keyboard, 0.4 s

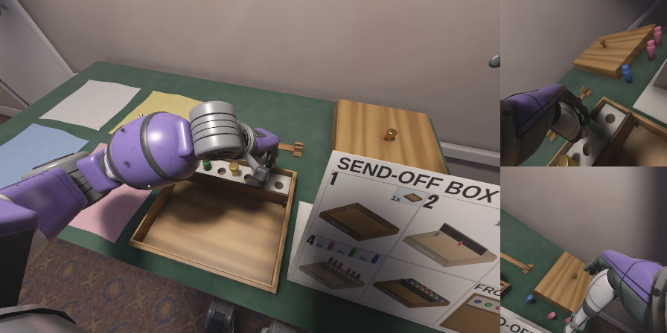R 306 121 195, 0 100 0, 31 0 95, 96, tips 15 -12 123, 21 106 124, 4 106 125, -13 107 122. L 33 393 272, 3 100 0, -61 2 -79, 5, tips 15 -35 124, 25 -61 126, 6 -48 123, -10 -43 56. Base. Head 18 55. Camera 1264, 0 82 57, 100 0 0

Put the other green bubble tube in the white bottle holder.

L> f12 w1 x5
